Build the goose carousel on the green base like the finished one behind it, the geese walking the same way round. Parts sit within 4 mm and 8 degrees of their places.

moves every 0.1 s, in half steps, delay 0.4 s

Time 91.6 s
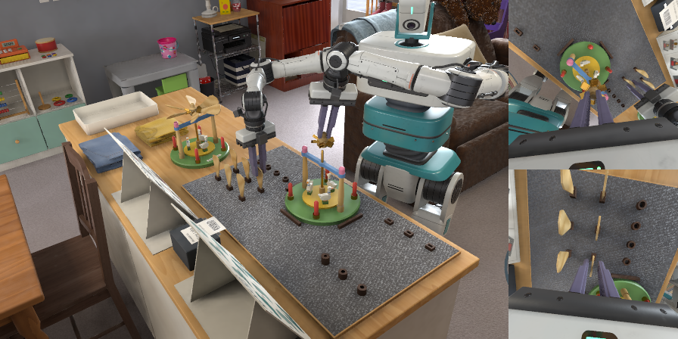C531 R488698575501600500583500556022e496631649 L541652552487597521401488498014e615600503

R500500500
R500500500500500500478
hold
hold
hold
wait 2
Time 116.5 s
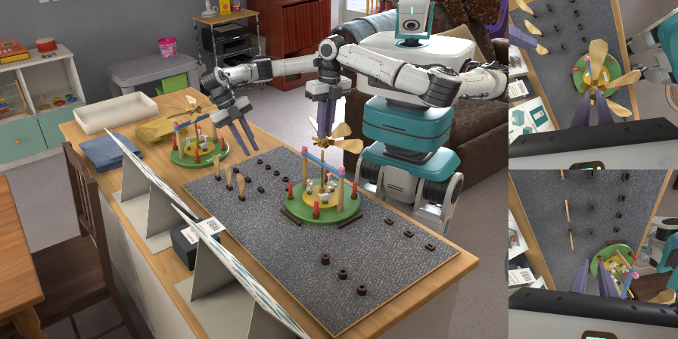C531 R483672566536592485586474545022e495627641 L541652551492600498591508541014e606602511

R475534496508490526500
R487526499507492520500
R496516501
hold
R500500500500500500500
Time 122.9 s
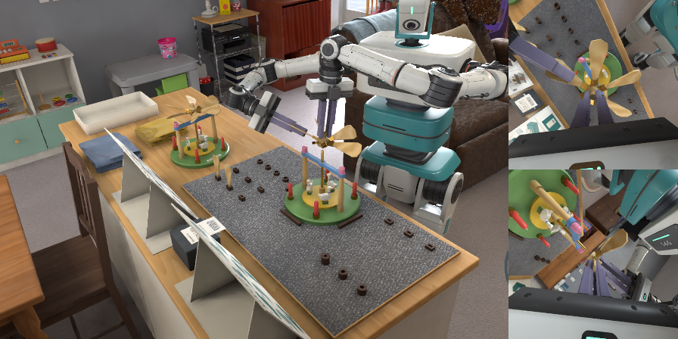C531 R528652559581528449550422536003e500636664 L541652551491600497597510523014e607602510

R479492512
R458484527
R439478538
R429478545501498502506
R433488540505494514500
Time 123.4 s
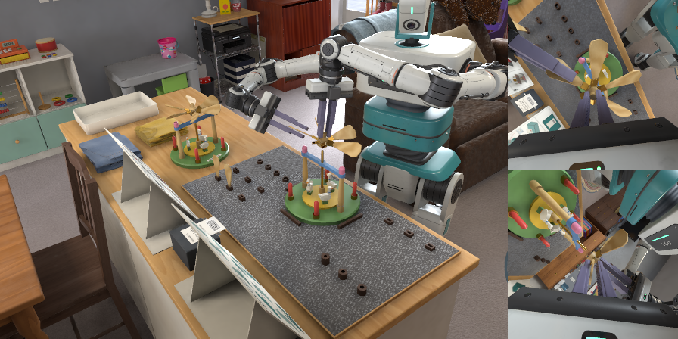C531 R526652560581528449550422537016e500636664 L541652551490599497597510523014e607602510

R442500528509488528500 L500500500500502500500
R446514521511486534500 L500500500498516501500
R447524518511488534500 L500500500497530502500
R445530516510488535500 L500500500495534503500
R447534515510486535500 L500498500495536503500
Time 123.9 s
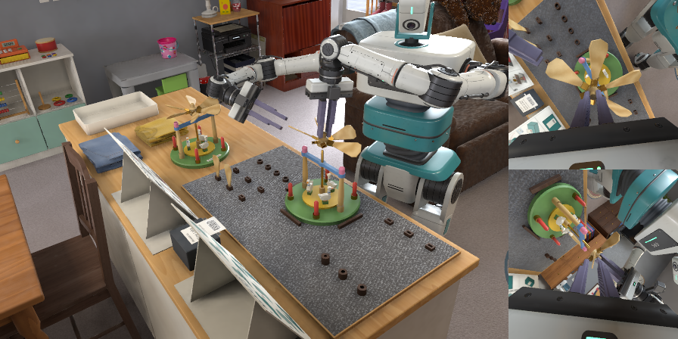C531 R510648570580535452555425536022e500634664 L541652551490599497597510523014e607602510

R448538512512486535500 L500498500495536503500
R448540512512488535500 L499500498497534502500
R449540511510488535500 L500500500497534502500
R449542511510488535500 L500498500495536503500
R450542508510488535500 L500498500495536503500
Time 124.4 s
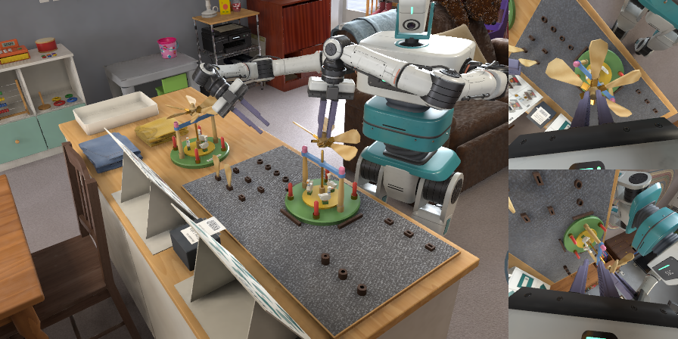C531 R495655575569564467572442538022e496630653 L541652551487599496599513494014e608603509

R450542508511488534500 L500500500497536502500
R450544508511488534500 L500500500497534502500
R450544508510488535500e499492498 L500500500495534503500
R451542510510488535500 L500500500495536503500
R451542510510488535500 L500500500497532502500
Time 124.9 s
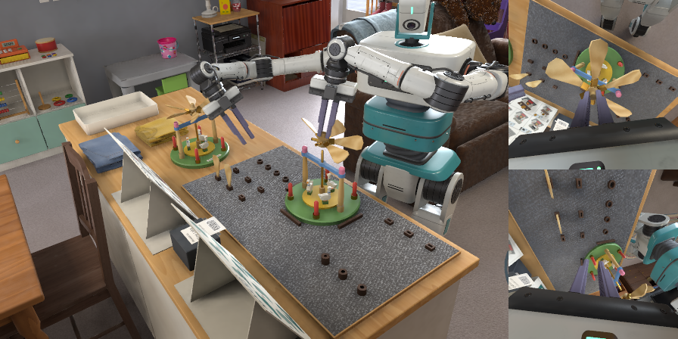C531 R480667577547586481583464543022e495628646 L541652551483598498590515460014e609604507

R452544509510488535500 L500500500498520501500
R457544508510488532500
R469538507508490526500
R482528503505492518500
R491514501502496510500
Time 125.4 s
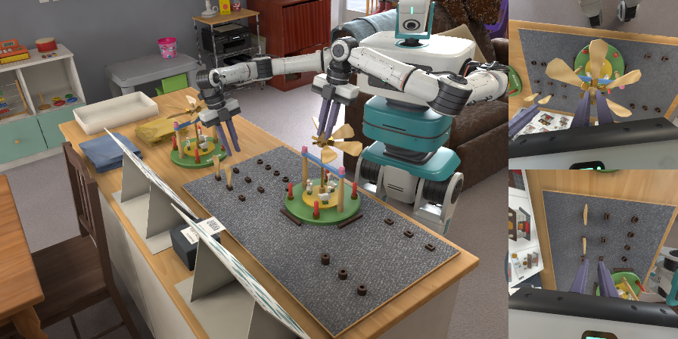C531 R466679580518598494585487551022e495627645 L541652551480598500573515433014e611605505

hold
hold
hold
R500530500
R498558501
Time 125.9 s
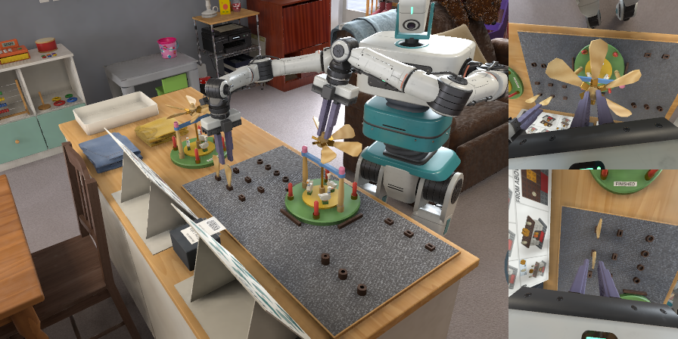C531 R460686581500600500582500557022e495628647 L541652551480598500572515432014e611606505

R498568501
R500564500
R502550499
R500534500
R500516500
R500504500
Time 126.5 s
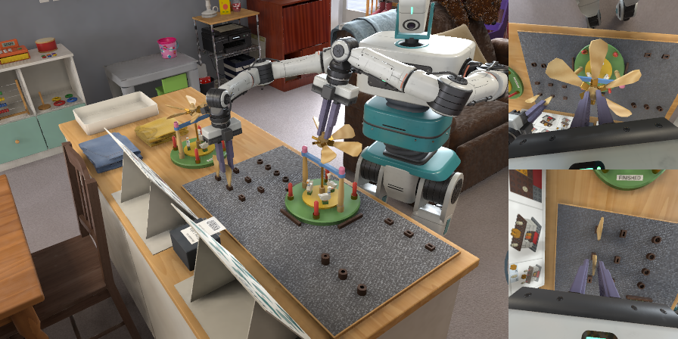C531 R460698581501600500583499556022e496633647 L541652551480598500572515432014e611605505

hold
R500500500500500500478
hold
hold
hold
R500494500
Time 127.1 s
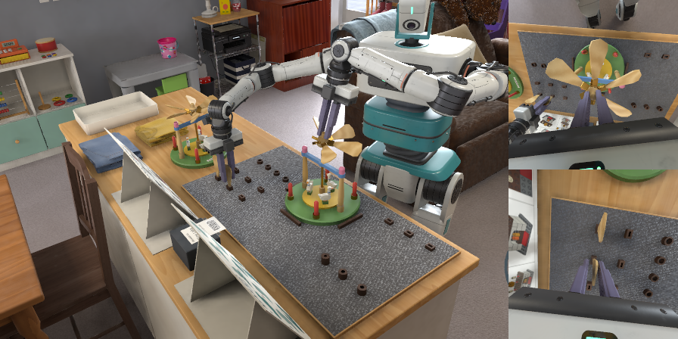C531 R460705581500600500583500556022e496634647 L541652551480598500572515432014e611605505

R500470500
R503446498499502498500
R521438495495506486500
R540444491493508473500
R550448487493510466500
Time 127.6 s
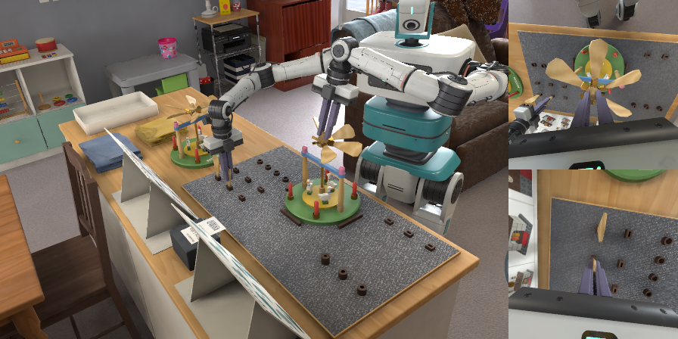C531 R460704581500600500583500556003e496634647 L541652551480598500572515432014e611606505

R556450483492512464500
R556448483490512465500
R556448485491512467500
R556448485493510466500
R556448485492510464500
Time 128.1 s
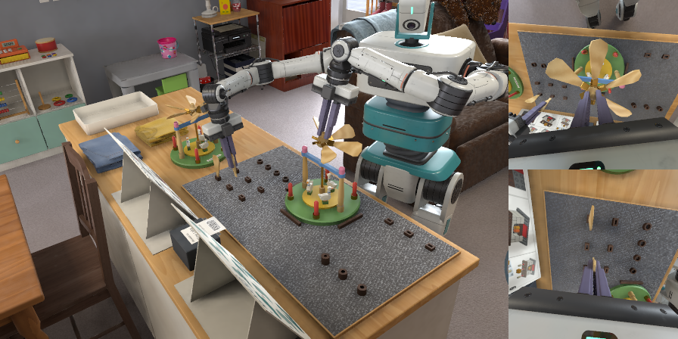C531 R469688579521598494585485551003e495630646 L541652551480598500572515432014e611606505

R557448484490512465500
R557448484491512467500
R556448483490510465500
R556450483492510464500
R558452482492512464500
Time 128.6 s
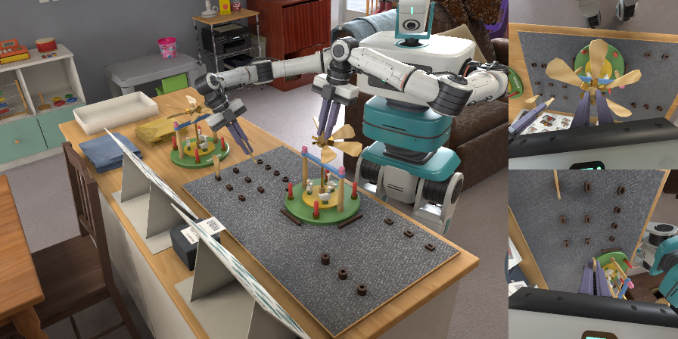C531 R485673574550585483581461544003e495630646 L541652551480598500572515432014e611606505

R559452480490512465500
R561456479491512467500e505506528
R562462476491512467500
R563470475490512465500
R560478475490510465500
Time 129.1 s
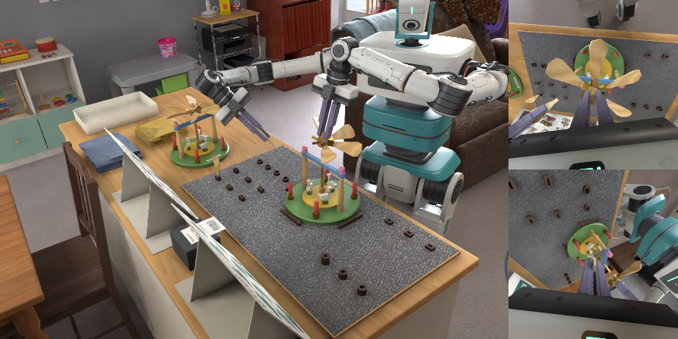C531 R499660570570566472571441539003e496632648 L541652551480598500572515432014e611606505

R548488478493508473500
R535496483495506482500
R519500492496504491500
hold
hold
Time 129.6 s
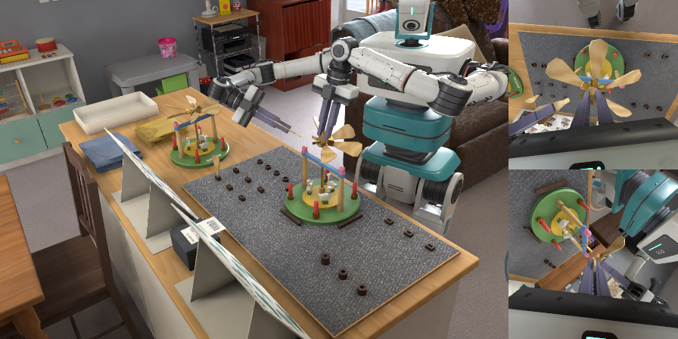C531 R517651564583538459553424538003e498636656 L541652551480598500572515432014e611606505

hold
R504502495
R507502493
R507504493
R507504495
R508504497
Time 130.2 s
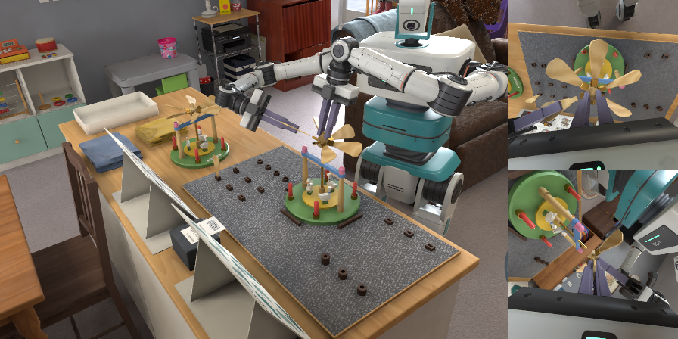C531 R521650562585529455548421538003e499637658 L541652551480598500572515432014e611606505

R509504496
hold
hold
R500500500
hold
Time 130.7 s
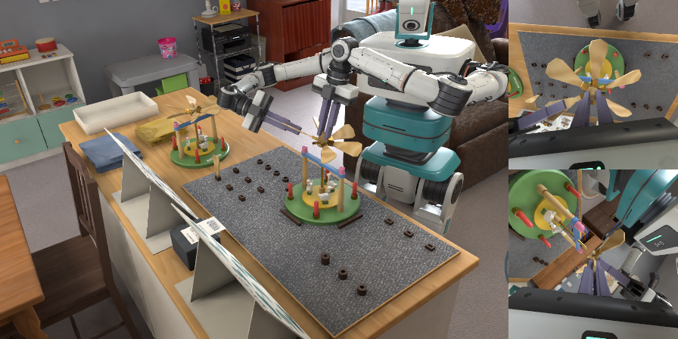C531 R524651560585529456548421538003e499638658 L541652551480598500572515432014e611606505

R502500499
R513504494
R519506489500500500513
R514504492
R505502497
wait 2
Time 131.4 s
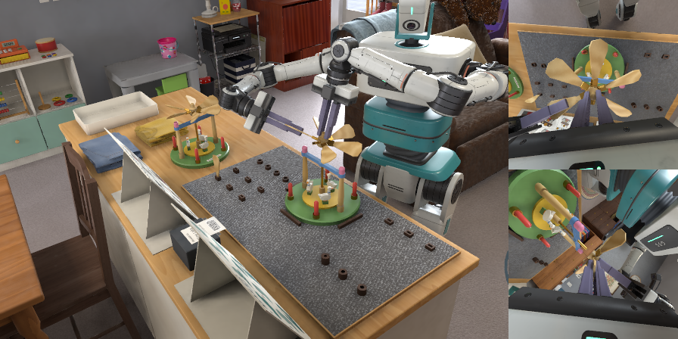C531 R525652559585530456548421538003e499638658 L541652551480598500572515432014e611606505

hold
R497498502
R479492512
R457484523
R436478535
